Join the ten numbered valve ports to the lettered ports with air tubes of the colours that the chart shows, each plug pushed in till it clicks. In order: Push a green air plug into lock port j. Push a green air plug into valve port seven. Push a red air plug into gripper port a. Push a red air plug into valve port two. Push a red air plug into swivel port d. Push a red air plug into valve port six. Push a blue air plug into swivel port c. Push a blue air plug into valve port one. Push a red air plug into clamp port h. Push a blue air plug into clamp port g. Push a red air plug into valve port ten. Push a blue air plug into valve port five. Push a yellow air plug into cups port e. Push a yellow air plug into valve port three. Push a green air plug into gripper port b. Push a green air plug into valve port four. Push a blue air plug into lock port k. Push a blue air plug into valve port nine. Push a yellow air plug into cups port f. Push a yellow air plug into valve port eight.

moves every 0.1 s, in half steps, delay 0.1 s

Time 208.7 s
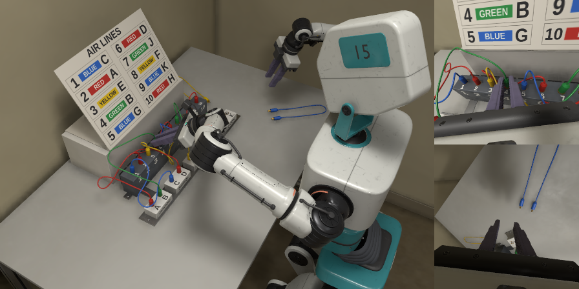C546 R549759579470594517524525406036e644707567 L445769507421557521525500597014e494695427

L500510500
L500520500
L500528500
L500536500
L500536500
L500534500
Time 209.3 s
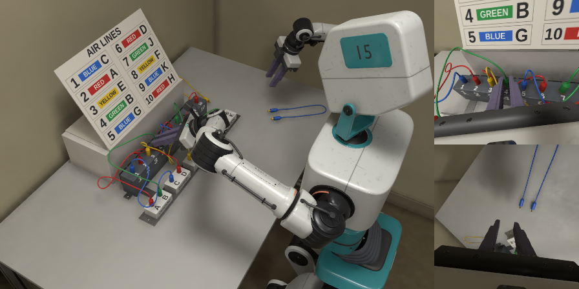C546 R550758578470594517524525406036e644707567 L445769507419555521525500597014e494696427

L500520500
L500504500
L500502500
hold
hold
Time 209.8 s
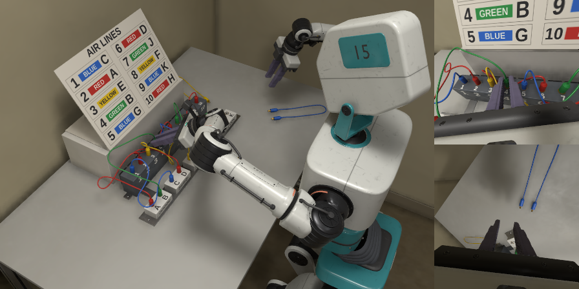C546 R549759579470594517524525406036e644708567 L445769507420557521525500597014e494695427

hold
L500494500
L500486500
L502476501
L502466501
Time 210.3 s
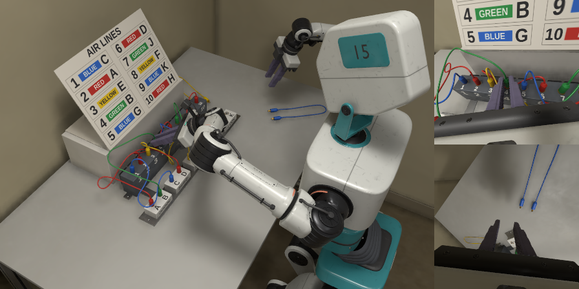C546 R549759579470594517524525406036e644708567 L445768507421558521525500597014e494695426

L503462499
L498470499
L497472501
L500476500
hold
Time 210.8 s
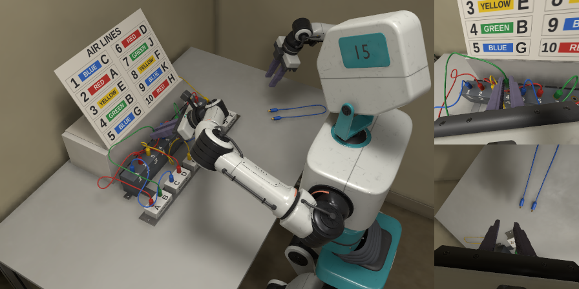C546 R549759579470594517524525406036e644707567 L445759507421557521525500597014e495691425

hold
hold
L500500500
hold
hold
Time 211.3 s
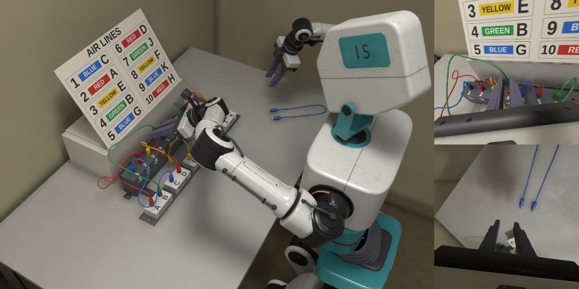C546 R549759579470594517524525406036e644707567 L445758507421557521525500597014e495690424

L511510498
L521522495
L518530495
L509530497
L500524500
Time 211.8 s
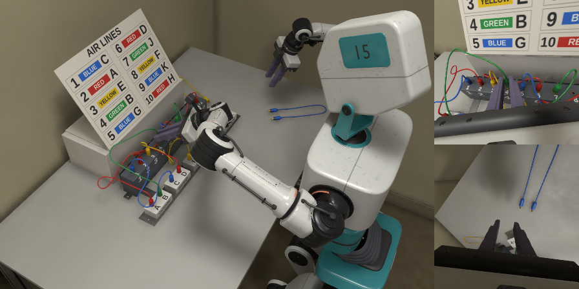C546 R549759579470594517524525406036e644707567 L448763506421557521525500597014e495691425

L491514503
L485506504
L483504503
L489504502
L496508502
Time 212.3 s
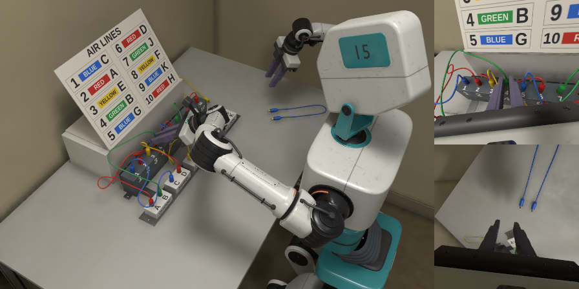C546 R549759579470594517524525406036e644707567 L445766507421557521525500597014e494694426

L499512502
L500512500
L502510501
hold
hold
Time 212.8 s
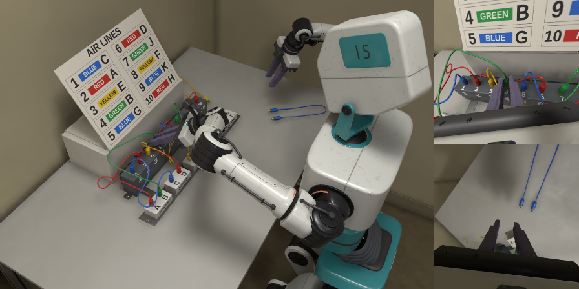C546 R549759578470594517524525406036e644707567 L445768507420557521525500597014e494695427

hold
L500512500
L500520500
L500524500
L500524500
L500514500
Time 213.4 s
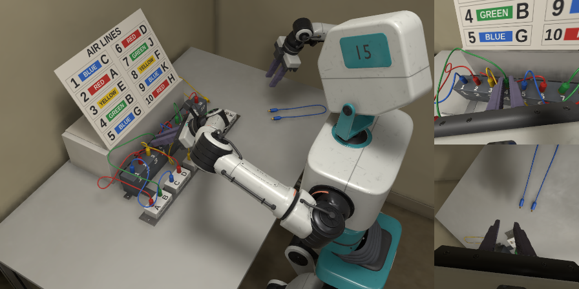C546 R550758578470594517524525406036e644707567 L445769507420556521525500597014e494696427

L500504500
L500502500
hold
hold
L502500501500500500514
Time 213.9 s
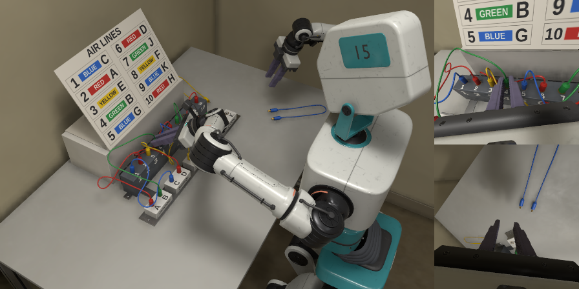C546 R549759579470594517524525406036e644708567 L445769507420557521525500597014e494696427

L502500501500500500507
hold
hold
hold
hold
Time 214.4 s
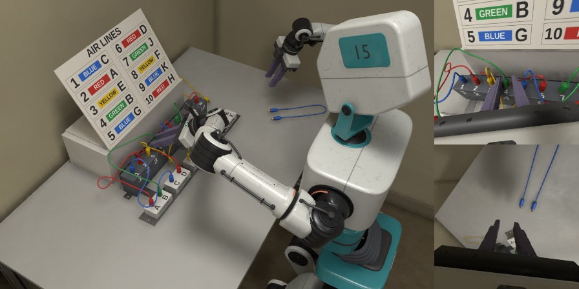C546 R549759579470594517524525406036e644707567 L445769507420557521525500597022e494696427

L498500499
hold
L500504500
L503510499
L498512499
L492508502
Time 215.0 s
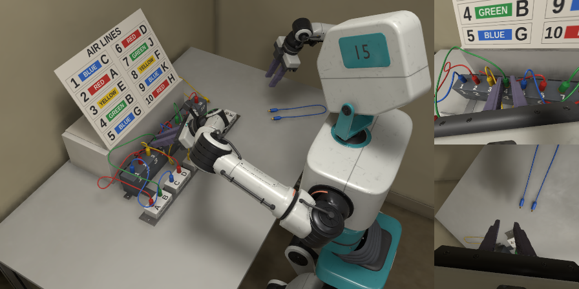C546 R549759579470594517524525406036e644707567 L445770507420557521525500597021e494696427

L485504504
L481502504
L482500505
L486498503
L496498499
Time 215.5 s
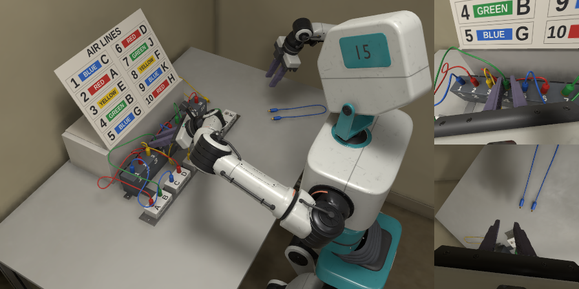C546 R549759578470594517524525406036e644707567 L442771508420557521525500597021e494697427

L507494497e504488501
L508492498
hold
L501500498
L500500500500500500479
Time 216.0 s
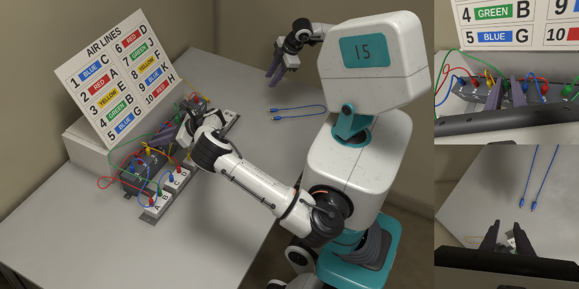C546 R549759579470594517524525406036e644707567 L443770508420557521525500597021e494696427

L500500500
hold
hold
hold
hold
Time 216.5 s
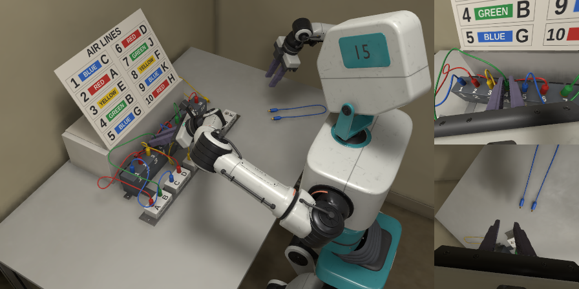C546 R549759579470594517524525406036e644707567 L443769508420557521525500597014e494696427

hold
hold
L500510500
L500518500
L500526500
L500532500
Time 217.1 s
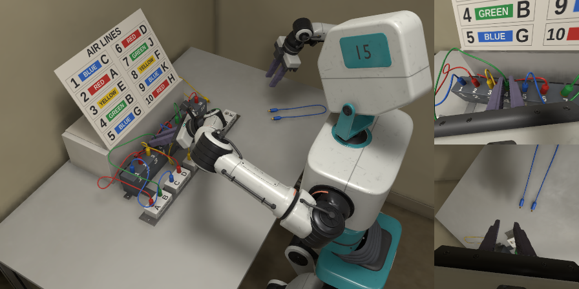C546 R550758578470594517524525406036e644707567 L443770508420556521525500597014e494696428

L500530500
L500528500
L500514500
L500500500
L500496500
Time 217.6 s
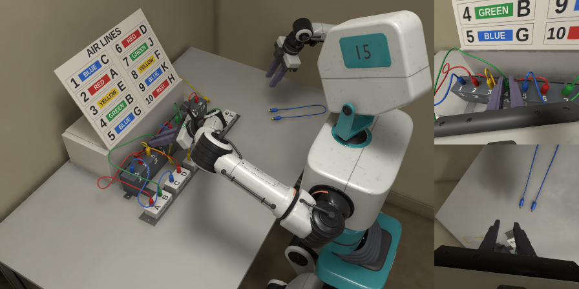C546 R549759579470594517524525406036e644707567 L443770508420556521525500597014e494697428

hold
hold
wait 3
L500492500
L502490501
hold
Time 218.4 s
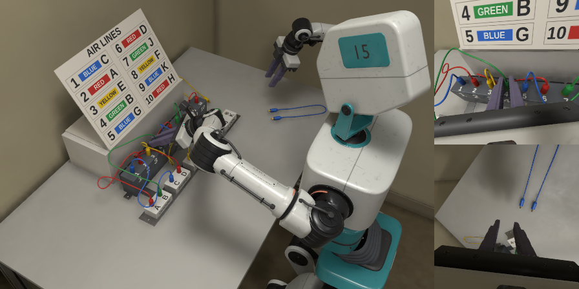C546 R549759579470594517524525406036e644707567 L443770508421557521525500597014e494696427

hold
hold
hold
L500500500500500500500
hold
hold
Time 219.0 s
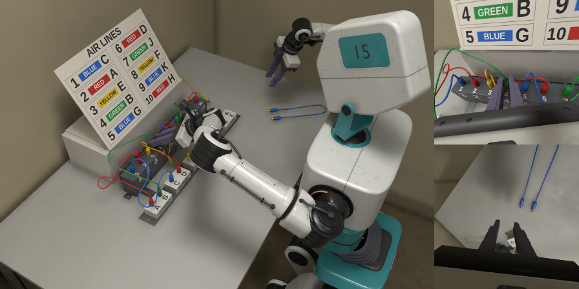C546 R549759579470594517524525406036e644707567 L443770508421558520525500597014e494696427

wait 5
L500500500500500500514
hold
hold
hold
L506500499
L523482494
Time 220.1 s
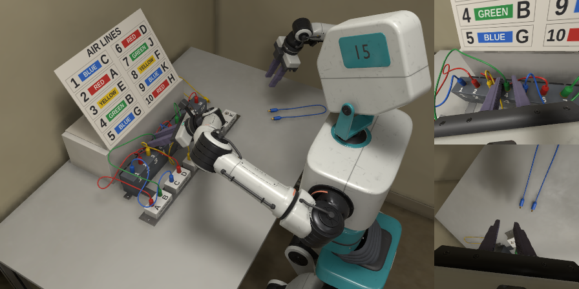C546 R549759579470594517524525406036e644707567 L443769508421557520525500597028e494696427

L544462492499500497500
L571456488499500494500
L593464488498500492500
L608482494498500489500
L616500500496498488500
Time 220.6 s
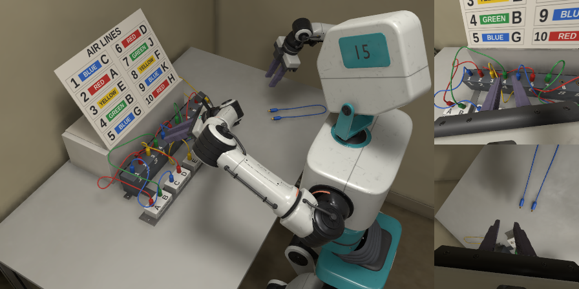C546 R549759579470594517524525406036e644707567 L460760505424561521526499597028e497687425

L618512501495498487500
L619516503496500488500
L618510505496508488500
L611496508497516491500
L574464519497526493500
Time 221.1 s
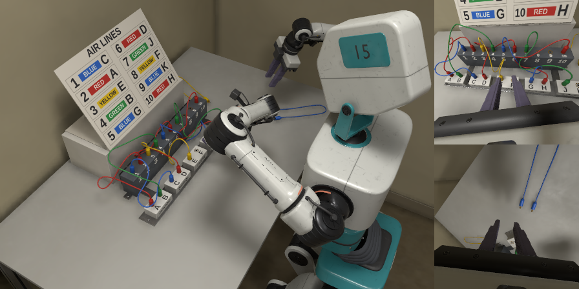C546 R549759579470594517524525406036e644707567 L492762506431570521529500596028e503684432

L531436533499538494500
L470444547501544496500
L423470559501546498500
L399490562502546501500
L396498560504546505500e457534449
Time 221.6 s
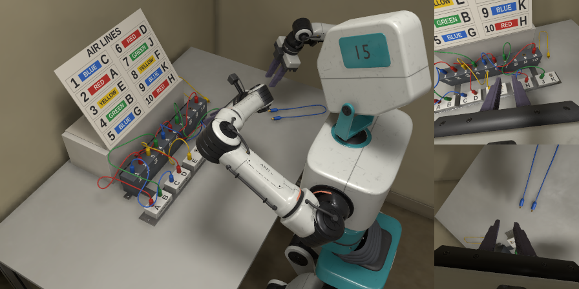C546 R549759579470594517524525406036e644707567 L489751517446572544562499579028e499681423

L400508555505544506500
L409520549505538506500
L434540533507528505500
L464550517505520503500
L486534507
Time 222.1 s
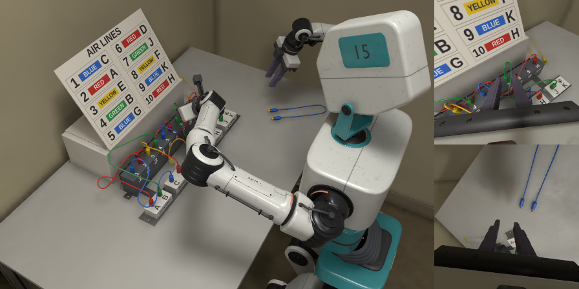C546 R549759579470594517524525406036e644707567 L467757530461568562585499553028e489693415

L494512501
L498502499502500501500
hold
hold
hold
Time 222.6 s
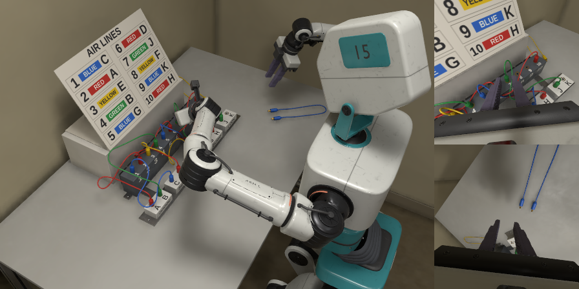C546 R549759579470594517524525406036e644707567 L466759530462567564586500551028e488696414

hold
L500502500
L500504500
L500504500
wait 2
L495512511500500500495
